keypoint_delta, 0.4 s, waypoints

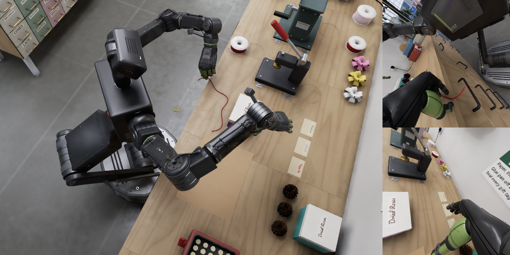R 334 990 490, 0 100 0, 94 0 35, 96, tips 15 -12 123, 21 106 124, 4 106 125, -13 107 122, -28 104 102. L 121 1137 839, 24 96 -11, 38 1 93, 10, tips 15 -29 124, 15 -65 126, 6 -44 75, -10 -40 66, -22 -39 60. Camera 2062, 4 90 44, 100 -4 0

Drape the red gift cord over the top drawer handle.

R499500500501500500501499500 L500522499502500506498500498t500501500i500500500m500500499r500500500l501500501
